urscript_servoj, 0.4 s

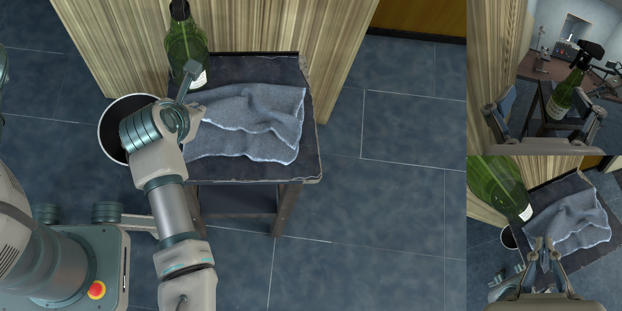R joints 103 -1 -92 105 -113 62 49, 397 228 868, 25 51 -82, 90 -44 0, 2. L joints -36 21 76 136 -66 50 -27, 292 487 958, 98 -21 -7, -18 -95 27, 96. Torso joints 222. Camera 464 -155 1717, 0 33 -95, 100 -3 -1
servoj([1.7916, -0.0099, -1.6095, 1.8406, -1.9787, 1.0864, 0.8598]) # right
rq_move(250) # right
servoj([-0.6286, 0.3657, 1.3263, 2.3722, -1.1456, 0.8785, -0.4793]) # left
rq_move(0) # left
set_torso([0.222])

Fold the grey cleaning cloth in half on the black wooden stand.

servoj([1.7638, -0.0048, -1.6870, 1.9850, -2.1679, 1.1990, 1.2263]) # right
rq_move(251) # right
servoj([-0.6295, 0.3670, 1.3282, 2.3738, -1.1456, 0.8774, -0.4766]) # left
